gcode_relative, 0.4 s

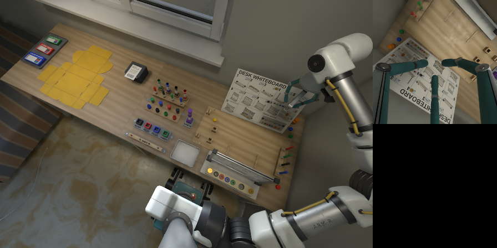R 620 -244 376, -2 -4 -100, -17 98 -4, 31, tips 0 -22 199, 19 11 199, -19 11 199. Base. Camera 129 17 1014, 33 16 -93, 42 -91 0

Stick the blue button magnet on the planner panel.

G91 G1 X51.7 Y-85.1 Z-42.2 A-0.5 B-0.5 C-8.4 S31.7
